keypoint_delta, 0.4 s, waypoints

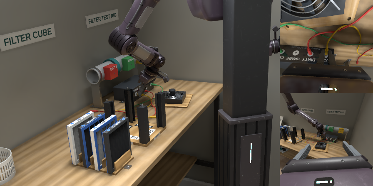R 475 380 1623, -98 7 16, 15 -17 97, 110. L -39 577 1666, -44 87 24, -49 0 -87, 10. Base. Camera 1425, -2 33 94, 100 8 0

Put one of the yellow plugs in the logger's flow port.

R500500500501500500501500500 L492499504504500511494500493 B500500500
